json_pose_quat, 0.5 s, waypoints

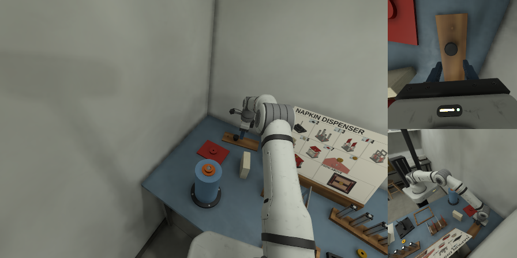R 763 107 74, 0 0 -100, 100 -6 0, 52. Base. Camera 1 174 829, 67 21 -71, 30 -95 0
{"arm": {"position": [0.763, 0.107, 0.074], "rotation": [0.002, 0.729, 0.685, -0.001], "gripper": 0.052}, "base": [0.000, 0.000, 0.000]}

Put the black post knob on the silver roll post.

{"arm": {"position": [0.765, 0.138, 0.029], "rotation": [0.006, 0.726, 0.687, -0.002]}}
